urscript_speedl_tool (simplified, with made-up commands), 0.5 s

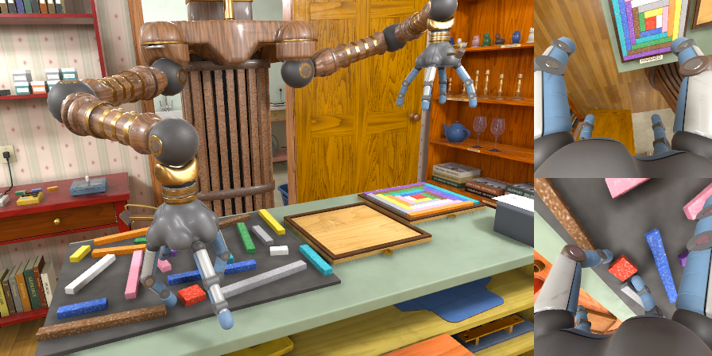R -161 391 626, 0 100 0, 82 0 57, 57, tips 0 -38 179, 143 0 160, 0 38 179, -143 0 160. L 533 121 1233, 0 100 0, -59 0 -81, 195, tips 0 110 179, 110 0 179, 0 -110 179, -110 0 179. Camera 418, -1 27 96, 100 4 0

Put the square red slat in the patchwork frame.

right: speedl(in_tool([0.000, 0.000, 0.000, 0.00, 0.00, 0.00]), a=5)
right: rq_move(211)
right: set_thumb([0.000, 0.025, 0.000])
right: set_index([0.000, 0.000, 0.000])
right: set_middle([0.000, -0.024, 0.000])
right: set_ring([0.000, 0.000, 0.000])
left: speedl(in_tool([0.000, 0.000, 0.000, 0.00, 0.00, 0.00]), a=5)
left: rq_move(0)
left: set_thumb([0.000, 0.000, 0.000])
left: set_index([0.000, 0.000, 0.000])
left: set_middle([0.000, 0.000, 0.000])
left: set_ring([0.000, 0.000, 0.000])
